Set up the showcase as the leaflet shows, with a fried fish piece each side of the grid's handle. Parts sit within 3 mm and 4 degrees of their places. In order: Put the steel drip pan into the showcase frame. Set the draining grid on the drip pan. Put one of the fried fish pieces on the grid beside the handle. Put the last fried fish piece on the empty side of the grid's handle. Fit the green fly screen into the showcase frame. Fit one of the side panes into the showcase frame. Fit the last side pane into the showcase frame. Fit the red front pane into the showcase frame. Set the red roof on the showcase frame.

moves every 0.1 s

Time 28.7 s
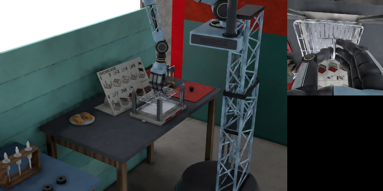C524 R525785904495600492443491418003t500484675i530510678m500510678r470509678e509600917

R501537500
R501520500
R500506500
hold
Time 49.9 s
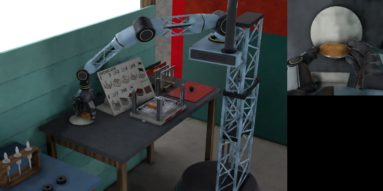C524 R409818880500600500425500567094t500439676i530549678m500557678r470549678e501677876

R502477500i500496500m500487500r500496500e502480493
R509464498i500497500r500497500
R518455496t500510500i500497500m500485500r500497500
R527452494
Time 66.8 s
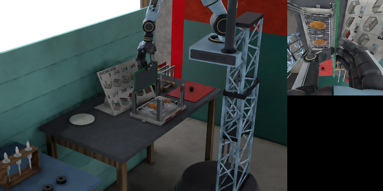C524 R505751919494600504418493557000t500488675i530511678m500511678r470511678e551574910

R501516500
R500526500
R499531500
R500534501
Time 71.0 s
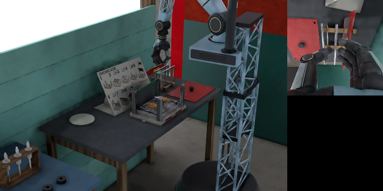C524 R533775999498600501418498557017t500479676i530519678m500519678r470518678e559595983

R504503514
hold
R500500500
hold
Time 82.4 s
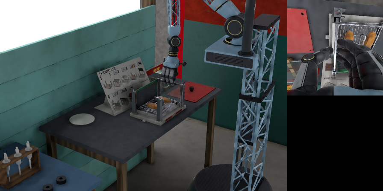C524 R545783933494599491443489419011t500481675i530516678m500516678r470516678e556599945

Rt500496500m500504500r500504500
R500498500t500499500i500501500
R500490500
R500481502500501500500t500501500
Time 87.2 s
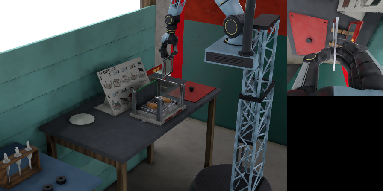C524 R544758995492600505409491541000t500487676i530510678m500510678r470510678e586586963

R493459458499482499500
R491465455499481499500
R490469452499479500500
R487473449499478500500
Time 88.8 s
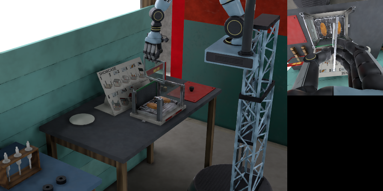C524 R515734905495600494433492426000t500487676i530510678m500510678r470510678e585570926

R478504445500486501500
R480506446499490500500
R481508449499495500500
R484508457
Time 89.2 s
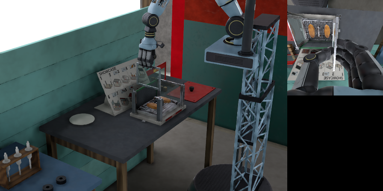C524 R507737882496600494443492418000t500487676i530510678m500510678r470510678e574574917

R490507467500499501500
R495504483
hold
R500499501
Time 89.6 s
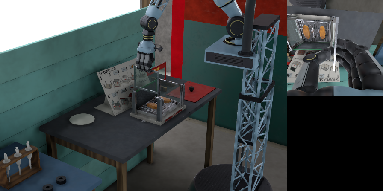C524 R505739876495600494443492418000t500487676i530510678m500510678r470510678e570577912

hold
R501500499
R502505499501500502500
R503510498502500503500
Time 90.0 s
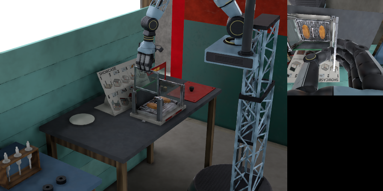C524 R505740876493600494443492418000t500487676i530510678m500510678r470510678e570577911

R504511497502499503500
R503511498
R501511501
R500510501
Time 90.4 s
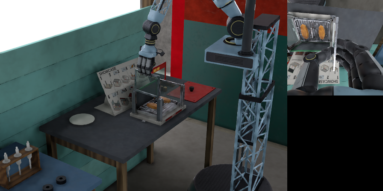C524 R506745875492600496444492417000t500487676i530510678m500510678r470510678e567578907

R501506500
R502503498
R501502500499500499500
R499503501499500498500
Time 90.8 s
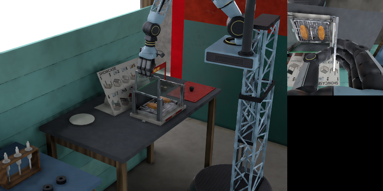C524 R506747875492600495444492418000t500487676i530510678m500510678r470510678e565579907

R497505503498500498500
R497505503498500498500
R498507502
R499508501
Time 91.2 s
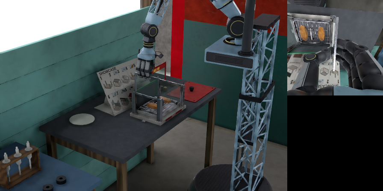C524 R505750876495600493444491418000t500487676i530510678m500510678r470510678e562582911

R499505500
hold
hold
hold
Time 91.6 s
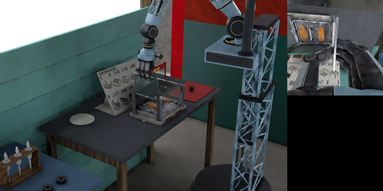C524 R505751876495600493444491418000t500487676i530510678m500510678r470510678e561583910

R500507500
R500516500500500499500
R500526500
R500531500
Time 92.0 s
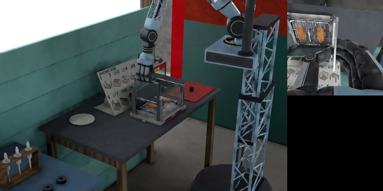C524 R505759876496600493444492418000t500487676i530510678m500510678r470510678e557587909

R501534500
R501535501
R501535500
R500534500
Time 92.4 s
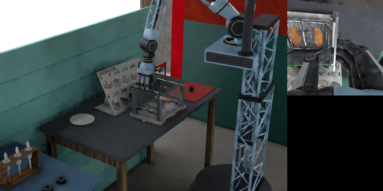C524 R505774876496600493444492418000t500487676i530510678m500510678r470510678e547597905

R500527500
R500519500
R501512501
R501509500t500518491i500490496m500490496r500491496
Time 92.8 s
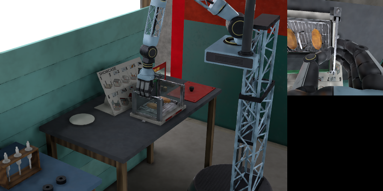C524 R505782876496600493444492418000t500487676i530510678m500510678r470510678e541604902

Rt500506498i500497499m500497499r500497499
R500500500t500499500i500501500m500501500r500501500
hold
Rt500499500i500501500m500501500r500501500
hold
Rt500498499i500503499m500503499r500503499
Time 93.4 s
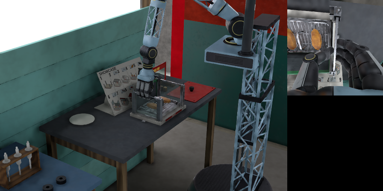C524 R505783876496600493444492418005t500484676i530512678m500512678r470512678e541605901

Rt500494500i500506500m500506500r500506500
Rt500493499
Rt500496500
R501497500
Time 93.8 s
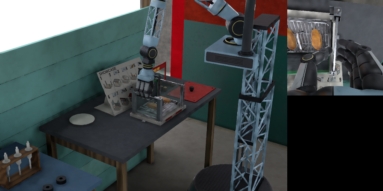C524 R505783876496600493444492418015t500479676i530518678m500518678r470517678e541605901

R501489500r500501500
R501481503
R502480510
R503482520500501500500
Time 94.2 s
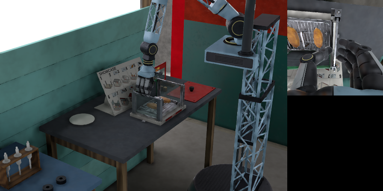C524 R506776877495600493444492418016t500479676i530518678m500518678r470518678e545600904

R506482536500504500500
R510482550500509500500
R511484559500514500500
R512488561500518499500
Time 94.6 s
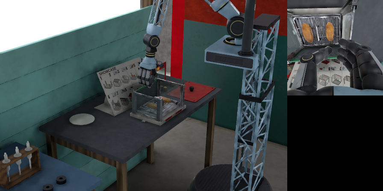C524 R508770893494600494436492423016t500479676i530518678m500518678r470518678e552593917

R510492561500521499500
R511494562500523499500
R510496563501525499500
R510498562501526500500
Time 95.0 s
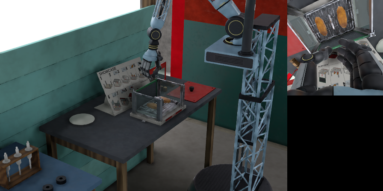C524 R513766924494600496413493452016t500479676i530518678m500518678r470518678e560589932

R509500561501526500500
R509502562500527499500
R509504563500527499500
R508505563500527500500
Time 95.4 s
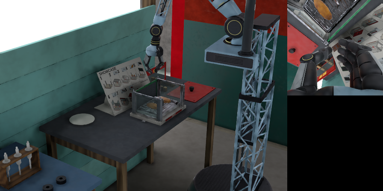C524 R517767950494600499401493490016t500479676i530518678m500518678r470518678e564591944

R507506562501526500500
R508507562501526500500
R507507562501525500500
R507507562501523500500
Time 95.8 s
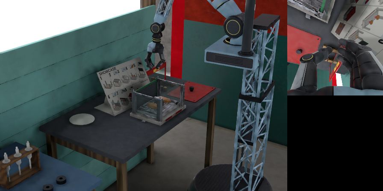C524 R519770977494600502404494528016t500479676i530518678m500518678r470518678e567595956

R507508562500521500500
R507508562500519500500
R506508561501515500500
R506508556501510500500
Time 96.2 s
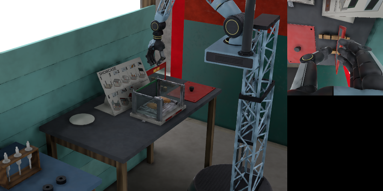C524 R522773999495600503416494554016t500479676i530518678m500518678r470518678e569602968

R506507544
R504505531
R502502515
hold
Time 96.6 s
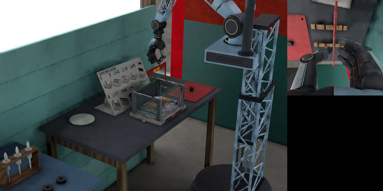C524 R524776999495600503418494557016t500479676i530518678m500518678r470518678e572608976

hold
hold
R500507500
R500513500
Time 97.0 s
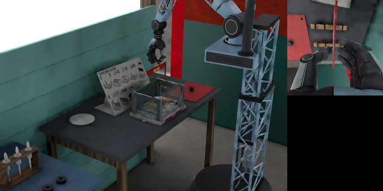C524 R524776999495600504418494557016t500479676i530518678m500518678r470518678e572608976

R500519499500501500500
R500520499
R500517499
R500511500t500501500i500498500m500498500r500498500
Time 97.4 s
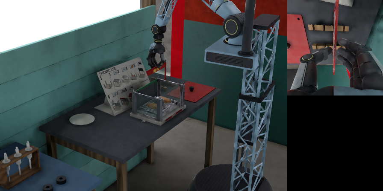C524 R524784999495600504418494558016t500479676i530518678m500518678r470518678e569614978

R500506500t500504500i500495500m500495500r500495500
Ri500495500m500495500
R500501500t500504500i500495500m500495500r500495500
Rt500504500i500495500m500495500r500495500
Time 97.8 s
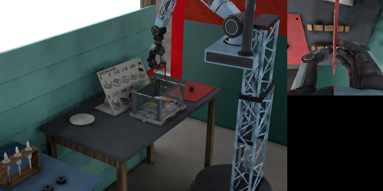C524 R524786999495600504418494557008t500482676i530514678m500513678r470514678e568615979

Rt500504500i500495500m500495500r500495500
Rt500504500i500495500m500495500r500495500
Rt500504499i500498499m500498499r500498499
Rt500513494i500494497m500494497r500494497
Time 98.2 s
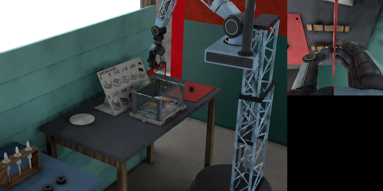C524 R524786999495600504418494557003t500484676i530510679m500510679r470510679e568615979

Rt500521489i500490495m500490495r500490495
Rt500523487i500488494m500488494r500488494
R500497500t500523488i500488494m500487494r500487494
R500487500i500488495
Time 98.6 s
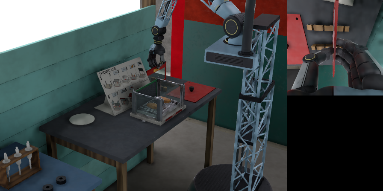C524 R524786999495600504418494557000t500486675i530509677m500509678r470510678e568615979

R501474500501500501500t500522489
R502459499r500488495
R504448497
R510444492
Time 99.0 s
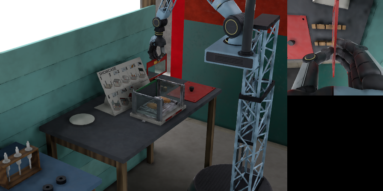C524 R525767999494600505418492557000t500486675i530509678m500509678r470510678e574603974

R518446485
R522451477
R523456468
R520462460
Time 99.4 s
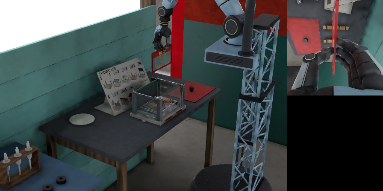C524 R534747999493600505418492557000t500486675i530509678m500509678r470510678e586584961

R516468453
R512474448
R509478445
R506482443
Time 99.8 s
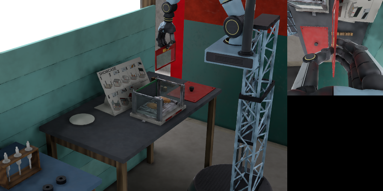C524 R539737987493600506419491557000t500486675i530509678m500509678r470510678e593571944

R503486442
R501489441
R499492441
R499494441
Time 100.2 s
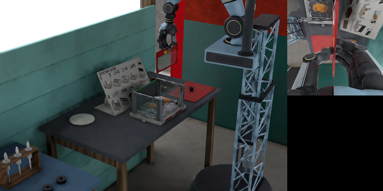C524 R540732959494600505419492557000t500486675i530509678m500509678r470510678e597565929

R499495441
R499497441
R500499441
R501501442
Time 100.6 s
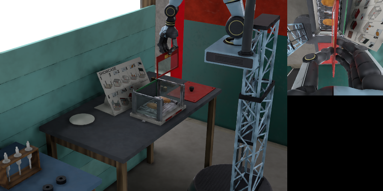C524 R540731933494600505419492557000t500486675i530509678m500509678r470510678e598561915

R502503443e501498480
R504504445499499500500e499499484
R506506446e498499487
R507508446e495501491
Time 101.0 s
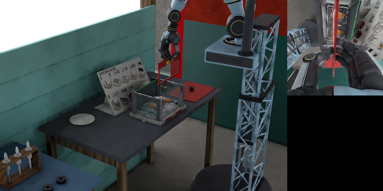C524 R541733912494600505418492557000t500486675i530509678m500509678r470510678e598561906

R509511445e491504492
R509511452e489504489
R507509463e489504486
R504506478e493503490
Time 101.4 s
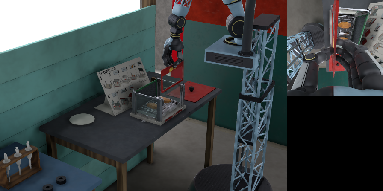C524 R545738891494600505418492557000t500486675i530509678m500509678r470510678e594562900

R502502492e497502498
Re500501502
hold
hold
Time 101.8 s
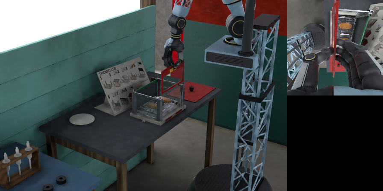C524 R546738890494600505418492557000t500486675i530509678m500509678r470510678e593562899

R499503499501500500500
R499508499503500500500
R499512498503500500500
R499512498
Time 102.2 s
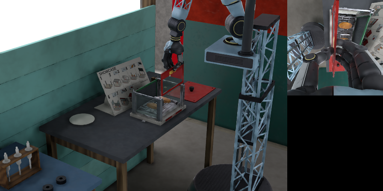C524 R545742889494600508418491557000t500486675i530509678m500509678r470510678e589564895

R500511499
R500510501
R500508499
R499504498
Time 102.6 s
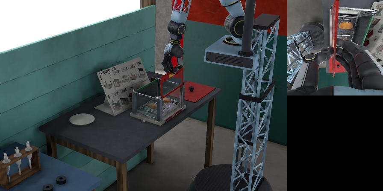C524 R545746889494600508418491557000t500486675i530509678m500509678r470510678e584567892

R499502499
R500502501499501501500
R501504501
R502505502498500501500
